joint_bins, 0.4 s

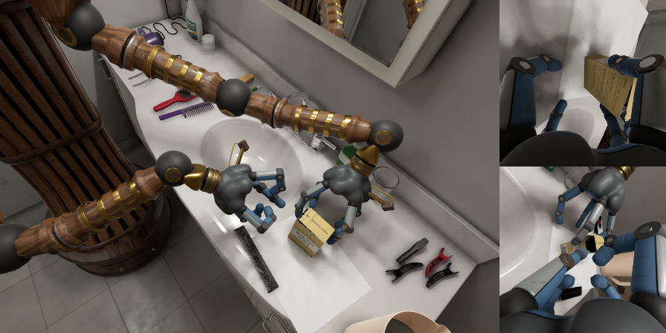R joints -11 55 -60 85 14 -54 112, 728 442 135, 61 68 -41, 79 -57 22, 14, tips 0 0 179, 34 0 132, 0 34 132, -35 0 132. L joints 42 68 -28 41 60 -109 131, 813 546 57, 9 -52 -85, 80 -47 37, 120, tips 0 75 179, 65 0 179, 0 -65 179, -72 -1 179. Torso joints 215. Camera 910 159 745, -43 39 -81, 61 79 6

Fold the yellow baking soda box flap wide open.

128 128 128 128 128 128 128 19 128 128 128 128 128 128 128 128 128 128 128 128 128 128 128 128 128 128 128 129 128 126 127 127 128 128 128 129 128 130 128 128 128
